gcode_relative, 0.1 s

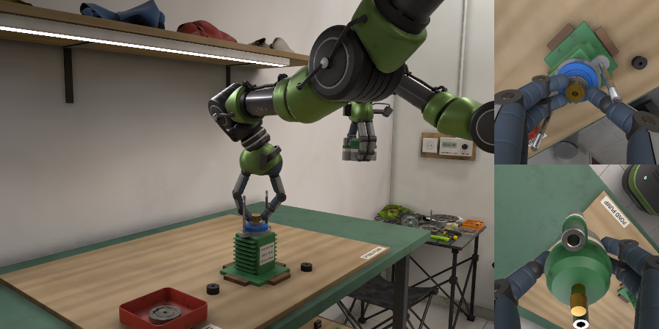R 592 -372 249, 0 0 -100, -75 66 0, 49, tips 0 -33 145, 12 33 146, -12 33 146. L 639 3 145, 6 5 -100, -71 -70 -8, 18, tips 0 19 144, 12 -17 146, -12 -16 145. Base. Camera 60 715 366, 64 -76 -12, -76 -65 0

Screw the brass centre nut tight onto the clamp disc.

T1 G91 G1 X0.0 Y0.0 Z0.0 A0.0 B0.0 C0.0 S33.8
T2 G91 G1 X0.0 Y0.0 Z0.0 A0.0 B0.0 C0.0 S19.6
T2 M100 (thumb) 0.0 1.0 -0.1
T2 M100 (index) 0.0 -1.9 0.1
T2 M100 (middle) 0.0 -1.4 0.0
